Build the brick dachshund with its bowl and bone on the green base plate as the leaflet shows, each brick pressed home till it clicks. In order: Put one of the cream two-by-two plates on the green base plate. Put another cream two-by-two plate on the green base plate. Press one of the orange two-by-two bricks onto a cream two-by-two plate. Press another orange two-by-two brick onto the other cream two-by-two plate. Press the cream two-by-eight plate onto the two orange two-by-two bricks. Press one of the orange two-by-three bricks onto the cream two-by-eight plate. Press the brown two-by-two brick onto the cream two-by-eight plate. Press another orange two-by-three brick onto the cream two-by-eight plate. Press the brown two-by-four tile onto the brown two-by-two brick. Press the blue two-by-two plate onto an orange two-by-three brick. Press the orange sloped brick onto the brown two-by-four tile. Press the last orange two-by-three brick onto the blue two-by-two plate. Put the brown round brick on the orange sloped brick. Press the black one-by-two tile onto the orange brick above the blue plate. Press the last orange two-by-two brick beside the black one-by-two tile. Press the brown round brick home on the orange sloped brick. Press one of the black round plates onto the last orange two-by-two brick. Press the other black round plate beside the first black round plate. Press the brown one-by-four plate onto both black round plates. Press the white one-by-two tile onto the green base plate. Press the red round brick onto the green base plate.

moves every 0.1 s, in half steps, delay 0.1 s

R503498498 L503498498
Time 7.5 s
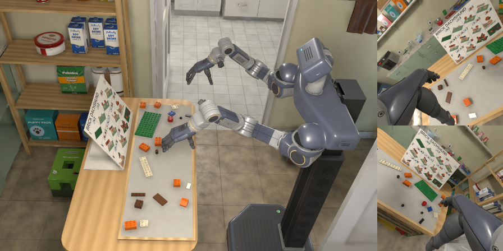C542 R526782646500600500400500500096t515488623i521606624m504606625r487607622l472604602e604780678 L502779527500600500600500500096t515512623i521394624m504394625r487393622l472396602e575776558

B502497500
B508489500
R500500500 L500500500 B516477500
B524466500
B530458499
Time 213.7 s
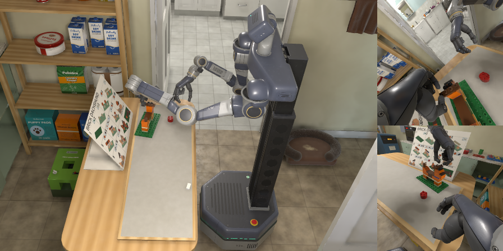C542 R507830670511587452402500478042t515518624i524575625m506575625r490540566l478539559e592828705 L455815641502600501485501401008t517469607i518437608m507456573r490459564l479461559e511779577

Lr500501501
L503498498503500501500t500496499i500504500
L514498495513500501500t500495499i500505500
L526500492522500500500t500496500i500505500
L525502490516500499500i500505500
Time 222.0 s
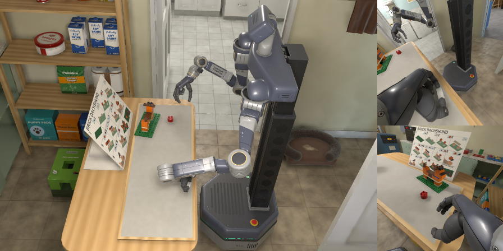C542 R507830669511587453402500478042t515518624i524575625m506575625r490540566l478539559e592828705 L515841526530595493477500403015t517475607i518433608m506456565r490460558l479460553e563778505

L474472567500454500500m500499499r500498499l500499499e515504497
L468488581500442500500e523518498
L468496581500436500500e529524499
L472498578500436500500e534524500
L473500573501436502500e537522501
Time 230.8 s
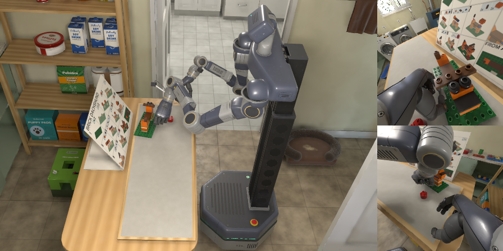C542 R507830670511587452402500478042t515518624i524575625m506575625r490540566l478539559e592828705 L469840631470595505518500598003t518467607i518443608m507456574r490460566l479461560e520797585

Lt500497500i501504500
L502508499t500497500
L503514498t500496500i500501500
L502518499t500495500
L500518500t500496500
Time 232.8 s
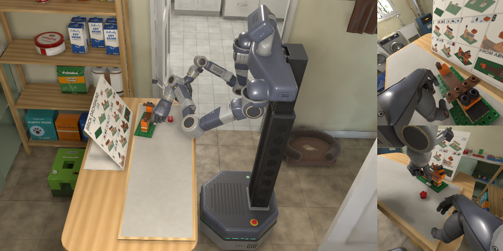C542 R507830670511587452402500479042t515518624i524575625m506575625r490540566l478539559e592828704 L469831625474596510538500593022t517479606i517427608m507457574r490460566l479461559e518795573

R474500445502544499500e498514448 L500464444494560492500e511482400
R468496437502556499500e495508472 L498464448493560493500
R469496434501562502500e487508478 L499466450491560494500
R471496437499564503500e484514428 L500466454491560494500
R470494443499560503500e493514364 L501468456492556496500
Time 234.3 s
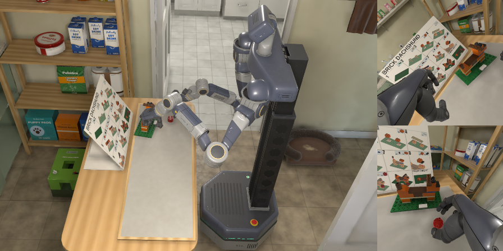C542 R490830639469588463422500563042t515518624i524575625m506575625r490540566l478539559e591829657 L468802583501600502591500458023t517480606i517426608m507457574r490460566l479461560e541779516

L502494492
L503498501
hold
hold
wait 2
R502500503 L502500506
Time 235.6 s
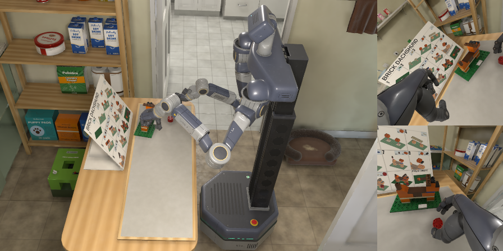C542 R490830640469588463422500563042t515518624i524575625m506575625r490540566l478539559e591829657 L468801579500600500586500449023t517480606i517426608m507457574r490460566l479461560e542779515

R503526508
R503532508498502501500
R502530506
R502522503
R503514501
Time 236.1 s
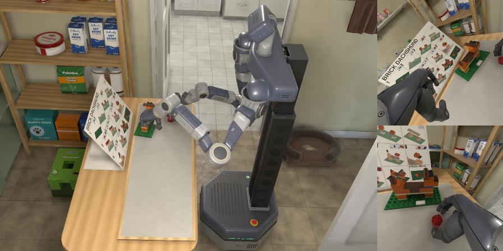C542 R490837641469587463423500564042t515518624i524575625m506575625r490540566l478539559e592831666 L468801580500600500586500449023t517480606i517426608m507457574r490460566l479461560e542779515

hold
hold
Rt500501500i500499500m500499500
Rt500505500i500495500m500495500
Rm500495500
Rt500505500i500495500m500495500
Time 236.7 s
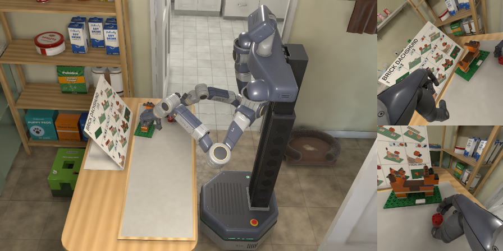C542 R490839641469587463423500564039t515520624i524574625m506574625r490540566l478539559e592832668 L468801579500600500586500449023t517480606i517426608m507457574r490460566l479461560e542779515

Rt500504500i500495500m500495500
Rt500504500i500495500m500495500
Rt500504500i500495500m500495500
Rt500501500i500499500m500499500
Rt500507499i499497499m500497499r500500499
Rt501514496i499494498m500494497r500500497l501500497
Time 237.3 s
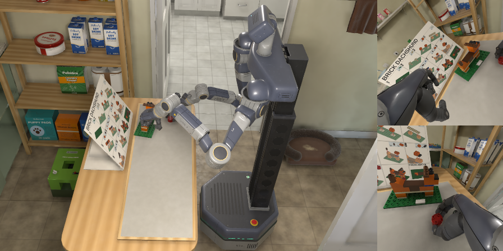C542 R490839641469587463423500564028t515524625i524567626m506566626r490540566l478539559e592832668 L468801579500600500586500449023t517480606i517426608m507457574r490460566l479461560e542779515

Rt502518495i499491498m500492497
R502488503i499491498r500500497
R502468503t501517495i499490497m500491497r500500497l501500498e495492455
R495448506500508500500l500500498e489482418 Le499492498
R485434513500518500500r500500497l500500498e478466391
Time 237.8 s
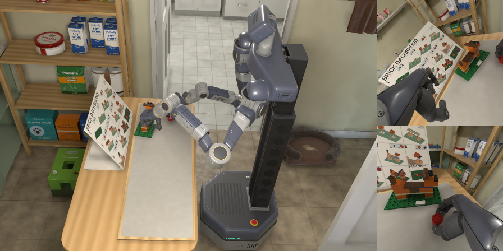C542 R490836641469587462423500564025t515526624i524567626m506566625r490540562l479539556e592831664 L468801580500600500586500449023t517480606i517426608m507457574r490460566l479461560e542779515

R475432520500526500500l500500498e466456387
R467444526500532500500t502518495i498491498r500501497l500501498e463446391
R461480525500528500500e476446412
R457526518500520500500e486464449
R460552513501512502500r500501498l500501498e489490484
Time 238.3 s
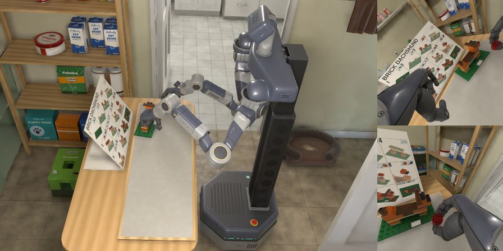C542 R482822646462588470440501580025t515526624i524566626m507565625r490541558l479540553e585819636 L468801579500600500586500449023t517480606i517426608m507457574r490460566l479461560e542778515

R465552510e488504504
R474542508e487506509
R482530505r499502499e489504508
R490518502
hold
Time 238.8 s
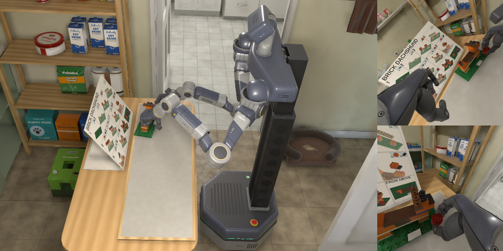C542 R472834648460588473444500583025t515526624i524566626m507565625r490542556l478541551e582818635 L468801580500600500586500449023t517480606i517426608m507457574r490460566l479461560e542778515

hold
hold
R501500504
R499502503500502500500
R499502503
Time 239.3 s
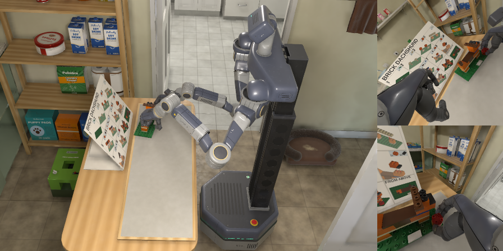C542 R472835649460587473444500583025t515526624i524566626m507565625r490543556l478541551e582819635 L468801579500600500586500449023t517480606i517426608m507457574r490460566l479461560e542778515

R501502502
R501502502
R501504502
hold
hold
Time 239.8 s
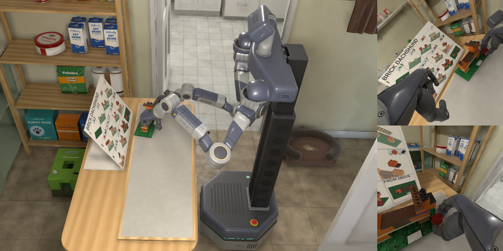C542 R471836648460587473445500583025t515526624i524566626m507565625r490543556l478541551e581819635 L468801579500600500586500449023t517480606i517426608m507457574r490460566l479461560e542778515

R504500502
hold
Rt503521494i499489497m499490496
R501504502t503527491i498486495m499487494
R501508502t503528490i498485495
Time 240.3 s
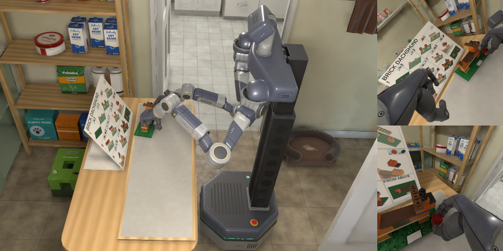C542 R471836648459587473445500583025t515526624i524566626m506565625r490543556l478541551e582819635 L468801579500600500586500449023t517480606i517426608m507457574r490460566l479461560e542778515

R500514500t503529490
R499520498
R497524499
R496524498
R496524498
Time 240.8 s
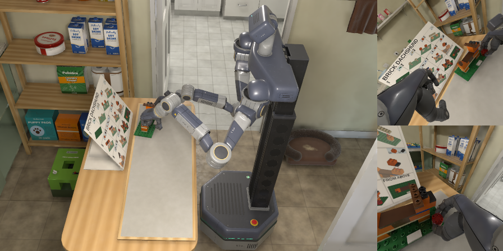C542 R471838648458587473445499583024t516526624i524566625m506564624r490543556l478541551e582819636 L469801579500600500586501449023t517480606i517426608m507457574r490460566l479461560e542778515

hold
hold
R496510498t501515496i499493498m500493498
R496500498t500501500i500500501m500499500
R496498498t500498500i500501500m500501500e495484479
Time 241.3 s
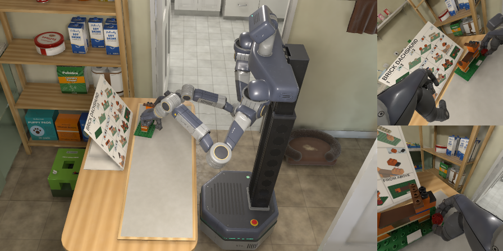C542 R471837648459587473445500583025t516526624i525566625m506565625r490543556l478541551e582819636 L469801579500600500586501449023t517480606i517426608m507457574r490460566l479461560e542778515

R500494500t500498500i500502500m500502500e501480477
R513478498t500497500i500504500m500504500
R526458499502498499500t500493500i500508500m500508500r500499502l500499501
R545442505508494490500t500493500i499508500m500509500r501496503l501497503
R560434512513488481500r500499505l501498505
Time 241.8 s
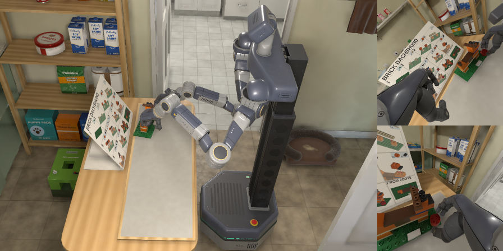C542 R474831648461588474444500583039t515519624i525573626m506572625r490542557l478541552e582815631 L468801579500600500586500449023t517480606i517426608m507457574r490460566l479461560e542778515

R564436514517484476500r500499504
R563442517521482474500r500501505e488478476
R562446515521480474500m500501501l500500502
R562448515522482475500r500500502
R561448514521484478500r500500502l500500502
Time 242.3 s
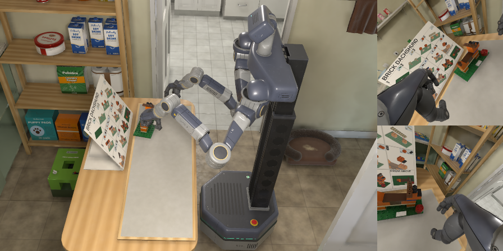C542 R492816652485598486432500573046t515516624i524577626m506577625r490541564l478539557e582809625 L468801579500600500586500449023t517480606i517426608m507457574r490460566l479461560e542778515

R558452513518484480500
R551462513514488485500r500500502l501500502
R540474511510492490500r500499501
R522488507505496494500e499500498
R509496503
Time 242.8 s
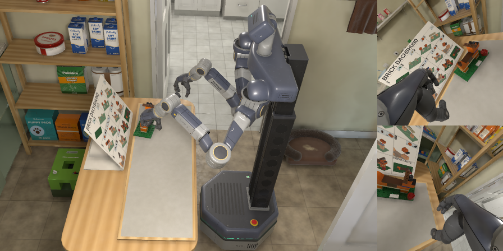C542 R505806655500600499424500565046t515516624i524577626m506577626r490541566l479539559e582804620 L468801579500600500586500449023t517480606i517426608m507457574r490460566l479461560e542778515

hold
R501500502
hold
hold
hold
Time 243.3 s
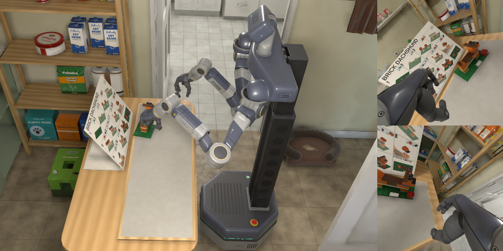C542 R505806655500600499424501565046t515516624i524577626m506577626r490540566l479539559e582804620 L468801579500600500586500449023t517480606i517426608m507457574r490460566l479461560e542778515

hold
hold
hold
hold
hold
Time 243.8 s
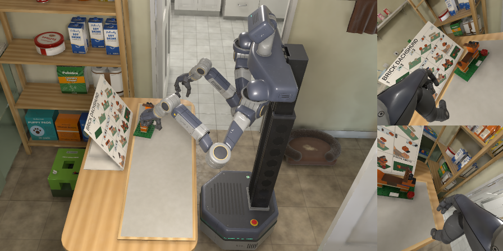C542 R505806655500600499424501565046t515516624i524577626m506577626r490540566l479539559e582804620 L468801579500600500586500449023t517480606i517426608m507457574r490460566l479461560e542778515

done
